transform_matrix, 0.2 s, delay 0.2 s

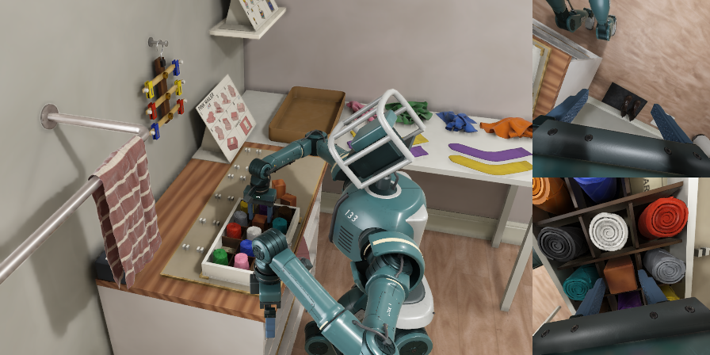R 369 -310 89, 0 0 -100, 96 -29 0, 58. L 351 328 290, -1 -1 -100, 0 100 -1, 110. Base. Camera 379 1163 1210, -2 -84 -54, -100 2 0
right matrix: 0.287 0.958 -0.004 0.369 0.958 -0.287 0.000 -0.310 -0.001 -0.004 -1.000 0.089; gripper: 0.058
left matrix: -1.000 0.000 -0.010 0.351 0.000 1.000 -0.007 0.328 0.010 -0.007 -1.000 0.290; gripper: 0.110
base: 0.000 0.000 0.000

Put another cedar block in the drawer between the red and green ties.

right matrix: 0.148 0.989 -0.002 0.352 0.989 -0.148 0.000 -0.367 0.000 -0.002 -1.000 0.125
left matrix: -1.000 0.000 -0.009 0.351 0.000 1.000 -0.007 0.328 0.009 -0.007 -1.000 0.290
